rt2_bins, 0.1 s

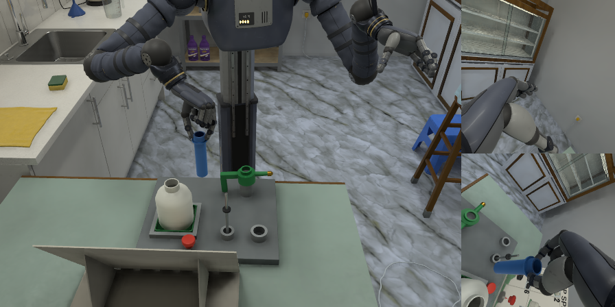R 517 -256 336, 31 -13 -94, 39 92 0, 14, tips 16 27 124, 15 67 125, 7 45 62, -10 43 56, -22 42 51. L 577 254 480, 78 -36 -52, -48 -87 -12, 96, tips 15 12 123, 21 -106 124, 4 -106 125, -13 -107 122, -28 -104 102. Base. Camera 1365 -366 899, -79 18 -59, 23 97 -2

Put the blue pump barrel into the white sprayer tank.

0 123 111 127 127 128 121 255 128 128 128 128 128 128 128 128 128 128 128 128 128 128 128 128 128 128 128 128 128 0 128 128 128 128 128 128 128 128 128 128 128 128 128 128 128 128 128 128
